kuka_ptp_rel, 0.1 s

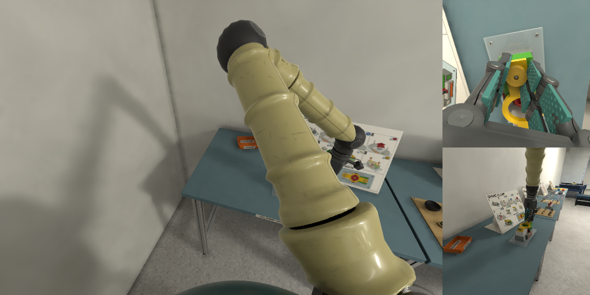R joints 118 0 -64 124 78 -54 43, 411 -637 111, 0 -1 -100, -39 92 -1, 24. Torso joints 687. Base. Camera 128 -35 697, 72 -30 -63, -39 -92 0

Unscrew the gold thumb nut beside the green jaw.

PTP_REL {A1 1.25, A2 0.62, A3 0.76, A4 0.00, A5 -0.95, A6 1.38, A7 -11.07}
GRIP(19.8)
